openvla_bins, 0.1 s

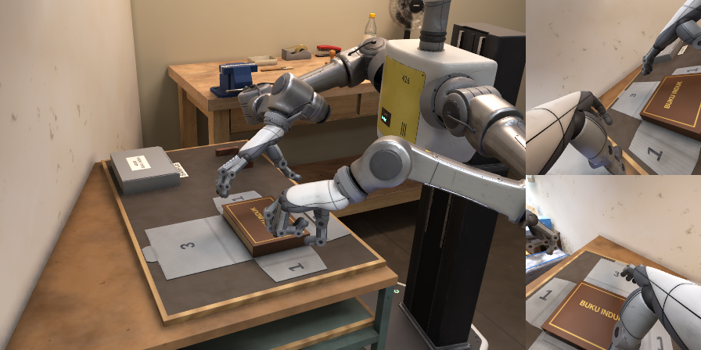R 4 38 1118, 17 98 13, -92 20 -34, 104, tips 6 -38 116, 24 142 113, 6 142 113, -11 143 108. L 53 117 924, -22 85 49, 97 24 1, 26, tips 15 -21 122, 17 -80 123, 7 -47 80, -11 -43 71. Base. Camera 605, 2 -91 -42

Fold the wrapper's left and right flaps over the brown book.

128 128 128 128 128 128 255 129 135 133 125 116 136 127 94 123 126 94 131 128 128 128 128 128 128 63 128 128 128 128 128 128 128 128 128 128 128 128 128 128 128
